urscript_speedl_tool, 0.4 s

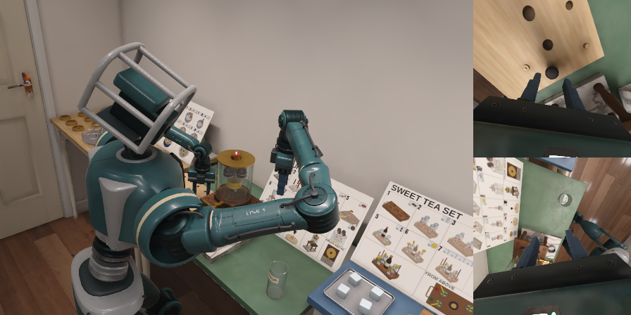R 178 538 891, 1 100 1, -28 1 -96, 52. L -90 819 1244, 0 100 0, 100 0 -5, 44. Base. Camera 907, 3 45 89, 100 -7 0

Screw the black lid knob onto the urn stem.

speedl(in_tool([0.000, 0.000, 0.000, 0.00, 0.00, 0.00]), a=5) # right
rq_move(134) # right
speedl(in_tool([0.000, 0.000, 0.015, 0.00, -0.01, -0.04]), a=5) # left
rq_move(153) # left
set_base([0.000, 0.000, 0.000])
